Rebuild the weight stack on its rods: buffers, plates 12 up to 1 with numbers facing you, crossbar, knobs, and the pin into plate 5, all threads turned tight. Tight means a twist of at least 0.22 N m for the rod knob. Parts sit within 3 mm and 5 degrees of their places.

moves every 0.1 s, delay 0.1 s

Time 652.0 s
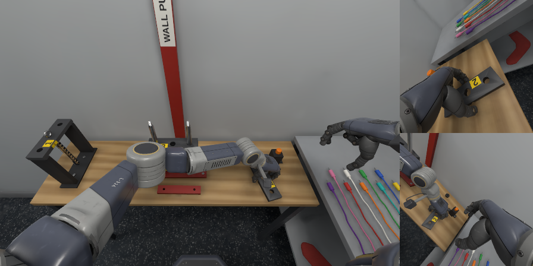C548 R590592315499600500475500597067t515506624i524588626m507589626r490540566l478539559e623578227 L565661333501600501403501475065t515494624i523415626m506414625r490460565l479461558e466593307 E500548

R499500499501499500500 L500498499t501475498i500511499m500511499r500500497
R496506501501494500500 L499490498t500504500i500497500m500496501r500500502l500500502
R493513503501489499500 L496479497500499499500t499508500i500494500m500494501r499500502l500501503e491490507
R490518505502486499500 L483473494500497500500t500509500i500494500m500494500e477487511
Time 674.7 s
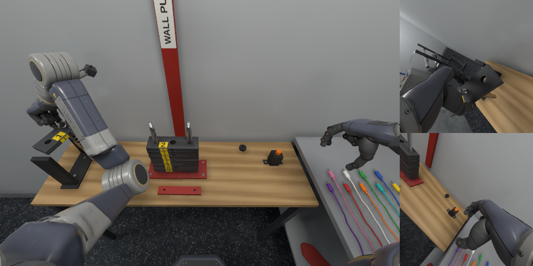C548 R591593315499600500474500597063t515507624i524586625m507586625r490540566l479539560e622586230 L398595342493599486590500457048t515485624i524422625m506421626r490457556l478458551e459604302 E500548

L545472489500518500500e549480500
L545472489500518500500e550477496
L545473489500519500500e550473492
L545473489499519500500e551470488
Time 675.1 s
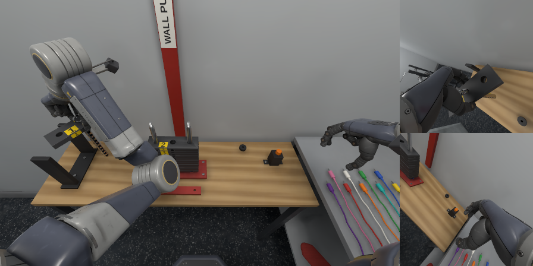C548 R591593315499600500474500597063t515507624i524586625m507586625r490540566l479539560e622586230 L415586339489599488577501436048t515485624i524422625m506421626r490457556l478458551e475597301 E500548

L544473489499519500500e551467483
L544473490500518499500e548464478
L544473491500518499500e546460472
L544476495500519500500e542459466
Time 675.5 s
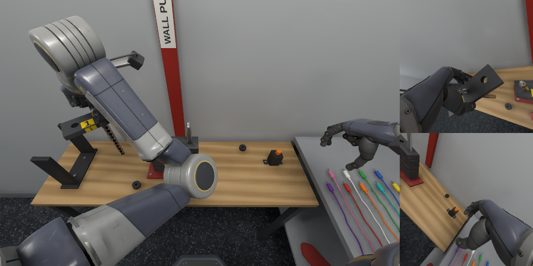C548 R591593315499600500474500597063t515507624i524586625m507586625r490540566l479539560e621586230 L437575334486599492552500415048t515485624i524422625m506421626r490457556l478458551e502579289 E500548

L544481501500519500500e535464464
L545486508500518500500e522477472
L544490515500518500500e512489482
L542493518500518500500e507493488
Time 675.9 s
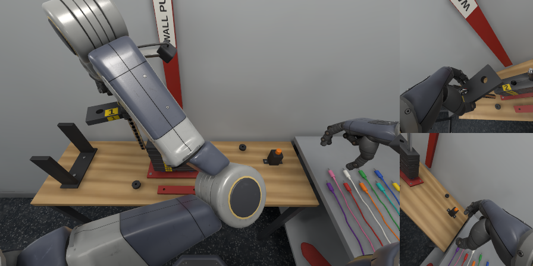C548 R590593315499600500474500597063t515507624i524586625m507586625r490540566l479539560e621585231 L455569335484599495529500404048t515485624i524422625m506421626r490457556l478458551e511569278 E500548

L540495518500517499500
L533496515501514499500
L523496510501510500500
L512495505501505500500
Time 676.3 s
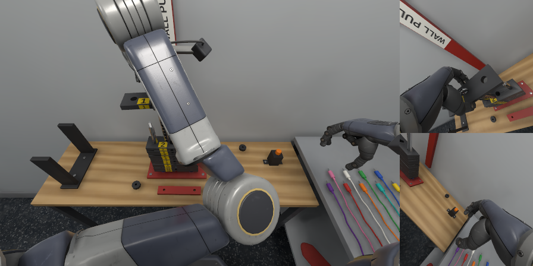C548 R590593315499600500474500597063t515507624i524586625m507586625r490540566l479539560e621586230 L472569344484599499504500400048t515485624i524422625m506421626r490457556l478458551e514568273 E500548

L503495501500502499500
hold
L498495498
hold
